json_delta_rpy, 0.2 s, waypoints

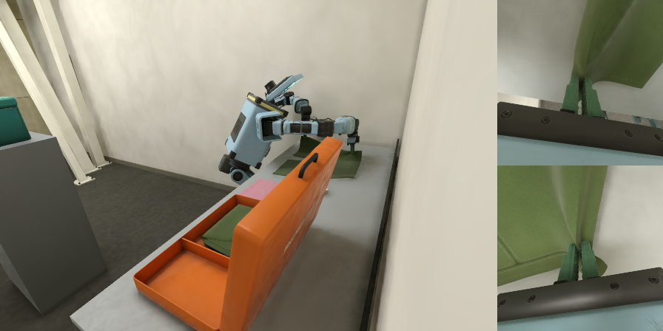R 636 -293 59, 16 6 -99, 65 74 15, 7. L 415 28 109, -1 0 -100, -66 -75 1, 7. Base. Camera -327 -1757 678, 14 91 -39, 98 -18 -7

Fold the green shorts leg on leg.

{"right": {"position": {"x": -5.5, "y": -5.8, "z": 13.8}, "rotation": {"roll": 1.8, "pitch": -4.6, "yaw": -0.1}, "grip": 0.06}, "left": {"position": {"x": -10.1, "y": -12.6, "z": 25.0}, "rotation": {"roll": 0.0, "pitch": 0.1, "yaw": 0.0}}}
